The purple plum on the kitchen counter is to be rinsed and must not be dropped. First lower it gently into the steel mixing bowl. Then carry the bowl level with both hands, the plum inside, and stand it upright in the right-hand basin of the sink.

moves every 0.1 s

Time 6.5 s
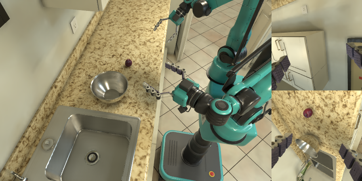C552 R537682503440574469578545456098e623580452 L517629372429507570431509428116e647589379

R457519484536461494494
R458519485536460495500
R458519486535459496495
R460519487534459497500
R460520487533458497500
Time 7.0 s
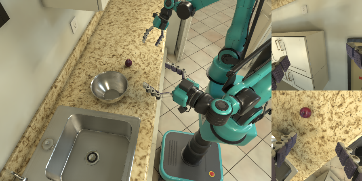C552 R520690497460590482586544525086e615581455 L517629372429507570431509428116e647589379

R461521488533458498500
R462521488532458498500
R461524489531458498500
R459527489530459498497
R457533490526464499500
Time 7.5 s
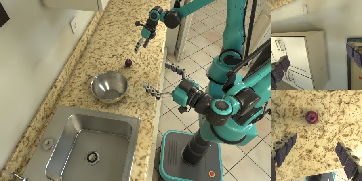C552 R505700493468595502555517582086e602584457 L517629372429507570431509428116e647590379

R458538491520473500500
R465537494513482500500
R476530497
R487519499
R495509499
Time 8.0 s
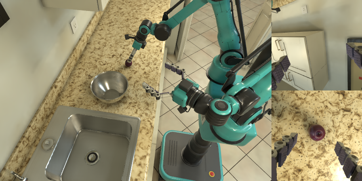C552 R491714491467594511532500595083e586591459 L517629372429507570431509428116e647590380

hold
hold
R501499500
hold
hold
hold
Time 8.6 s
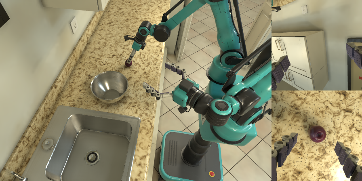C552 R491715491467594511532500595084e585591459 L517629372429507570431509428116e647590379

hold
R502497499
R502496499
hold
hold
hold
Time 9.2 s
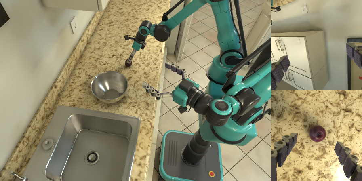C552 R491714491467594511532500595083e586591459 L517629372429507570431509428116e647590379

hold
R499504500
R496510501
R492521502
R489529503
R489531504
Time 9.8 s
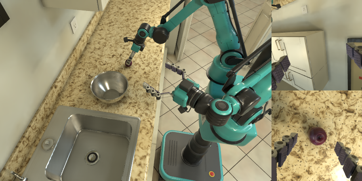C552 R489720492467594511532500595083e581594461 L517629372429507570431509428116e647590379

R491528503
R494521503
R496515502
R498508501
R499503500
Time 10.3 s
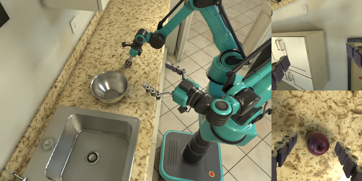C552 R486729493467594511532500595084e573600463 L517629372429507570431509428116e647590380

hold
R500499499500500500460
R501499499500500500460
R501498499500500500460
R501498500500500500462
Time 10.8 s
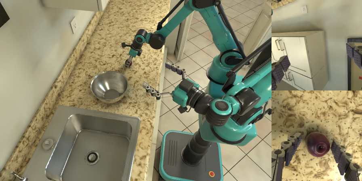C552 R486729493467594511532500595056e573600463 L517629372429507570431509428116e647590380

R501498500
hold
hold
hold
hold
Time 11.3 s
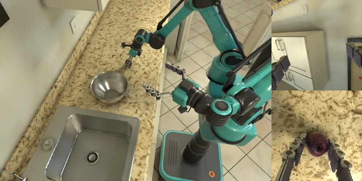C552 R486729493467594511532500595045e573600463 L517629372429507570431509428116e647590379

R502492499
R503485498
R505469496
R507455493
R507442486500498502500
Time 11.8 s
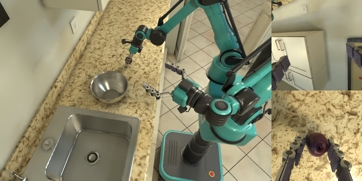C552 R487720492467594511532500595044e578596462 L517629372429507570431509429116e647590380

R506436479501496503500
R501436468501493504500
R495441459501492504500
R487451448501491505500
R481461441501490505500
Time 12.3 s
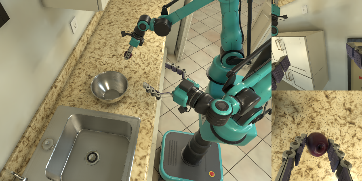C552 R486698478462592509523500597044e594586453 L517629372429507570431509428116e647589379

R477472435501489505500
R475480433500489505500
R473488431500489505500
R472494431500490505500
R471500431500491505500
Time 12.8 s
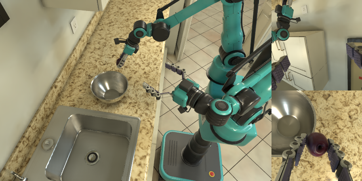C552 R475692452456590505510499600044e595585447 L517629372429507570431509428116e647590379

R472505433500492504500
R474511438
R477516445
R484518460
R490517475
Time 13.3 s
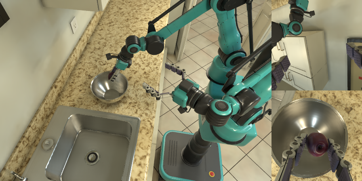C552 R465697430453588503504499600044e585590440 L517629371429507570431509428116e647590380

R497511489
R500505496
hold
hold
hold
R499504500
